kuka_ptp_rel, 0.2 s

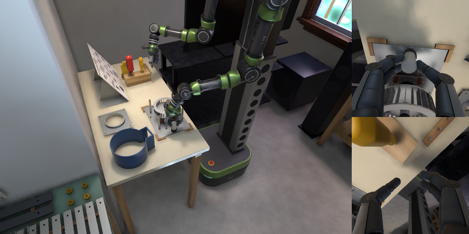R joints 42 -1 93 40 -92 91, 403 -418 943, 0 0 -100, -67 -74 0, 40, tips 0 -29 145, 12 28 147, -12 28 147. L joints -16 -3 82 -16 -42 -155, 481 124 865, -2 1 -100, 100 0 -2, 21, tips 0 19 146, 12 -20 147, -12 -19 146. Torso joints 823. Base. Camera 852 984 1867, -29 -64 -71, -91 40 1

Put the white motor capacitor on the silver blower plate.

R: GRIP(40.4)
L: PTP_REL {A1 0.01, A2 0.20, A3 -0.83, A4 -0.19, A5 0.62, A6 0.25}
L: GRIP(6.3)
